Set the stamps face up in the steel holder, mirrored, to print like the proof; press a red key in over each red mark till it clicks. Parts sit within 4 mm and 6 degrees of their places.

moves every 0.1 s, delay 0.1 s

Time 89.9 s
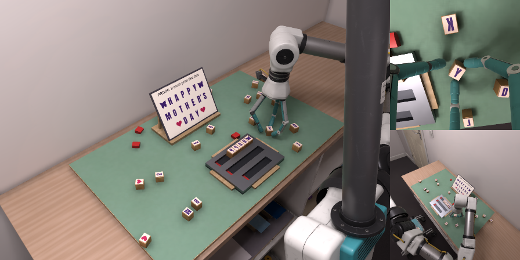C542 R557683462500600500600500506030t500479699i518510699m481511699e645627461

Rt500502500i498499500m502499500
Rt500504500i496498500m504498500
Rt500503501i501501501m499501501
Rt500499500i499500500m501500500
Rt500503499i493497498m507497498
Rt500507497i488494496m512493496
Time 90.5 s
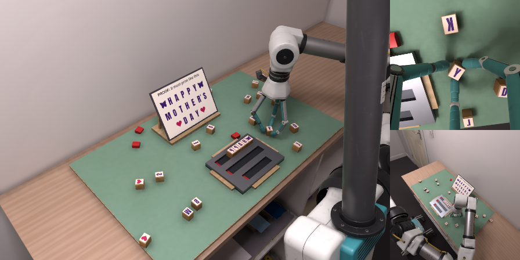C542 R557683462500600500600500506026t500483700i518510700m482510700e645626461

Rt500510497i486492495m515492495
Ri486494495m514494495
hold
R500496499t500505498
R500493499
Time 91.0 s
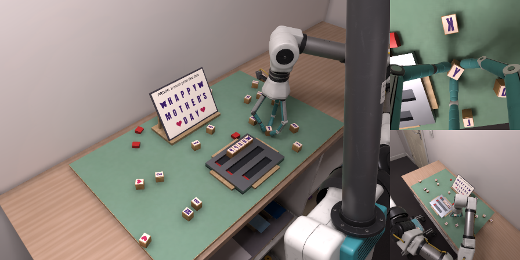C542 R557683462500600500600500506019t500487698i516507699m484507699e645627461

R500487499
R499482498e498493499
R493475492500496500500e491487501
R484471484500491500500e482481504
R468473471500483500500e468476509
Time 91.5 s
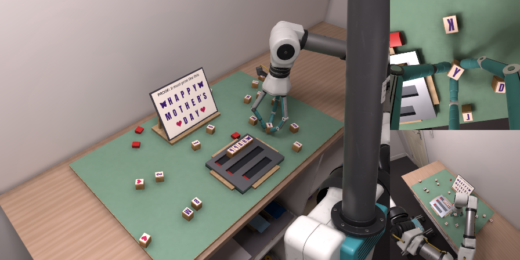C542 R557679462500600500600500506019t500487697i516507699m484507699e644624461

R453479459500475500500e453471512
R442487449500469500500e441468513
R436493444500466500500
R435500442500465500500
R437505444500466500500
